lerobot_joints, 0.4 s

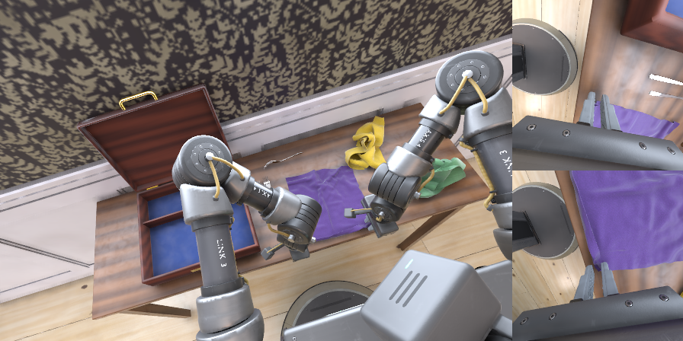R joints 110 9 -124 142 -58 -13 125, 335 -144 25, 7 0 -100, 100 -1 7, 15. L joints 108 1 -120 138 -62 -14 130, 348 95 25, 15 0 -99, 99 -1 15, 12. Torso joints 608. Base. Camera 128 145 883, 51 -1 -86, -26 -95 -15
{"right_j1.pos": 109.5, "right_j2.pos": 9.3, "right_j3.pos": -123.7, "right_j4.pos": 142.4, "right_j5.pos": -58.2, "right_j6.pos": -13.4, "right_j7.pos": 124.9, "right_grip.pos": 13, "left_j1.pos": 108.4, "left_j2.pos": 1.2, "left_j3.pos": -119.7, "left_j4.pos": 138.2, "left_j5.pos": -62.0, "left_j6.pos": -14.3, "left_j7.pos": 130.4, "left_grip.pos": 11, "t1.pos": 607.5, "forward.pos": 0.0, "left.pos": 0.0, "turn_left.pos": 0.0}

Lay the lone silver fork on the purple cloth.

{"right_j1.pos": 110.7, "right_j2.pos": 11.6, "right_j3.pos": -122.5, "right_j4.pos": 141.9, "right_j5.pos": -57.0, "right_j6.pos": -8.8, "right_j7.pos": 122.6, "right_grip.pos": 17, "left_j1.pos": 109.8, "left_j2.pos": 1.0, "left_j3.pos": -118.7, "left_j4.pos": 139.9, "left_j5.pos": -62.1, "left_j6.pos": -13.4, "left_j7.pos": 132.2, "left_grip.pos": 14, "t1.pos": 607.6, "forward.pos": 0.0, "left.pos": 0.0, "turn_left.pos": 0.0}
